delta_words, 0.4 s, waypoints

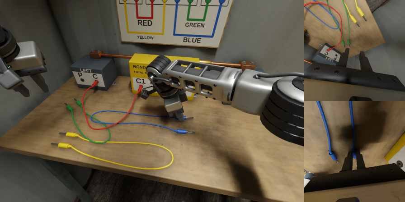R 105 380 355, 40 92 1, -2 0 100, 12. L -301 213 294, -18 93 33, -89 0 -46, 32. Base. Head 18 41. Camera 396, 0 65 76, 100 0 0

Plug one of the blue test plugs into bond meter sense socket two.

R left 5 up 20 away 5 tipaway 1 ccw 9 tipleft 1 close 12 L right 1 tipaway 0 B500500500 E501500
